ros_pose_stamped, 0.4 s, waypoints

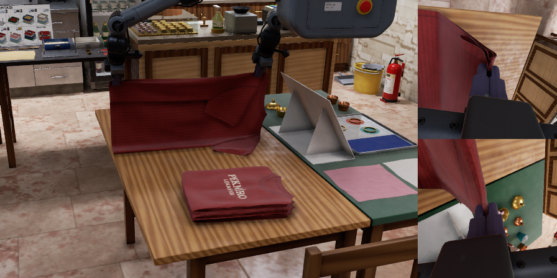R 593 45 284, 53 5 -85, 84 8 53, 5. L 536 647 285, 53 5 -84, 84 8 54, 4. Base. Camera -1500 666 887, 90 -18 -39, -18 -98 2
right_pose: {position: {x: 0.5928, y: 0.0448, z: 0.2842}, orientation: {x: 0.646, y: 0.712, z: 0.204, w: 0.185}}
right_gripper: {position: 0.0049}
left_pose: {position: {x: 0.5359, y: 0.6468, z: 0.2855}, orientation: {x: 0.646, y: 0.710, z: 0.207, w: 0.188}}
left_gripper: {position: 0.0044}
base: {forward: 0.0000, left: 0.0000, turn_left: 0.000}

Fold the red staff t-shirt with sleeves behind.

right_pose: {position: {x: 0.5876, y: 0.0441, z: 0.2619}, orientation: {x: 0.659, y: 0.700, z: 0.201, w: 0.188}}
right_gripper: {position: 0.0064}
left_pose: {position: {x: 0.5494, y: 0.6481, z: 0.2632}, orientation: {x: 0.656, y: 0.701, z: 0.204, w: 0.190}}
left_gripper: {position: 0.0000}
